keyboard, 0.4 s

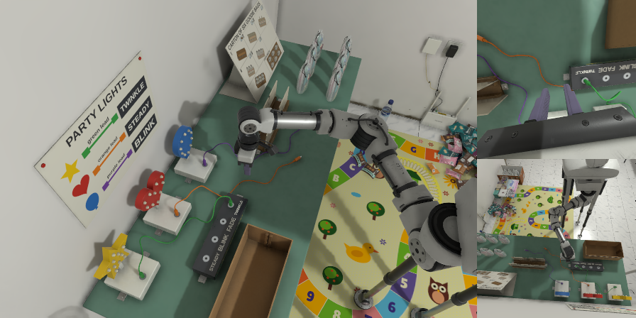R 38 952 665, 2 100 -6, -25 -5 -97, 28. Base. Camera 1105, 0 80 59, 100 0 0

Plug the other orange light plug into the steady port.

> d45 f5 w34 i9 e38 l9
